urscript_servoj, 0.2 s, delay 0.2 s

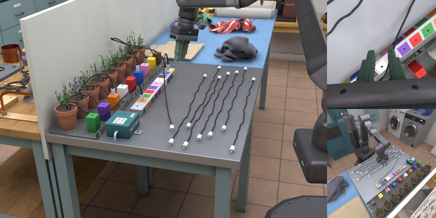R joints 17 35 59 13 79 25, 620 -185 141, 19 17 -97, 66 70 25, 20. Torso joints 281. Base. Camera 535 1300 640, 9 -90 -43, -100 -9 -3
servoj([0.2930, 0.6040, 1.0250, 0.2208, 1.3782, 0.4384])
rq_move(209)
set_torso([0.281])
set_base([0.000, 0.000, 0.0000])

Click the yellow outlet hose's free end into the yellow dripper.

servoj([0.2117, 0.6593, 0.9585, 0.3546, 1.5322, 0.7163])
